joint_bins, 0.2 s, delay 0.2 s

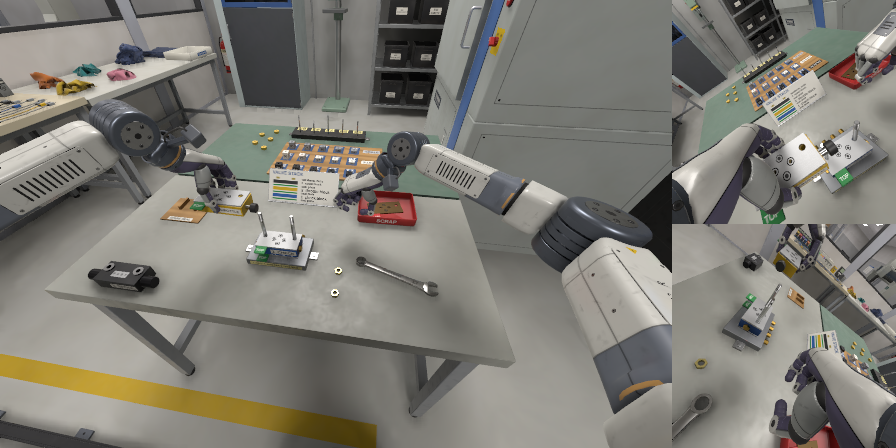R joints 80 30 -78 73 98 -62 -32, 645 -76 93, 0 0 -100, 35 94 0, 16, tips 17 26 106, 17 69 107, 6 44 74, -10 40 66, -21 39 60. L joints 89 55 -79 95 85 -67 28, 608 237 178, -12 -14 -98, -96 27 8, 50, tips 15 -15 124, 21 -81 126, 4 -80 125, -12 -79 121, -28 -77 109. Torso joints 556. Base. Head -2 43. Camera 133 -3 533, 73 -3 -68, -4 -100 0

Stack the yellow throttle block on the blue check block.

128 128 128 128 128 128 128 41 128 128 128 128 128 128 128 128 128 128 128 128 128 128 128 127 115 127 133 118 126 147 93 128 128 128 128 128 128 128 128 128 128 128 128 128 128 128 128 128 128 128 128 128
